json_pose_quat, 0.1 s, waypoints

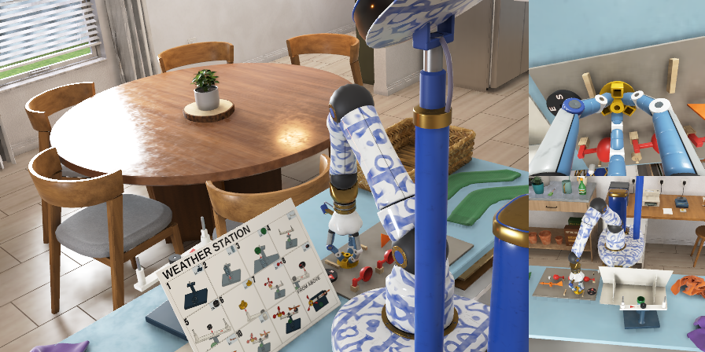R 432 -208 30, 0 0 -100, -65 -76 0, 14, tips 0 -14 146, 13 8 146, -13 8 146. Base. Camera -583 975 1048, 67 -60 -43, -70 -71 -10
{"arm": {"position": [0.432, -0.208, 0.030], "rotation": [0.000, -0.939, 0.344, -0.001], "gripper": 0.014, "thumb": [0.000, -0.014, 0.146], "index": [0.013, 0.008, 0.146], "middle": [-0.013, 0.008, 0.146]}, "base": [0.000, 0.000, 0.000]}

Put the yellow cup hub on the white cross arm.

{"arm": {"position": [0.448, -0.197, 0.099], "gripper": 0.000, "thumb": [0.000, -0.005, 0.141], "index": [0.002, 0.001, 0.140], "middle": [-0.002, 0.001, 0.139]}}
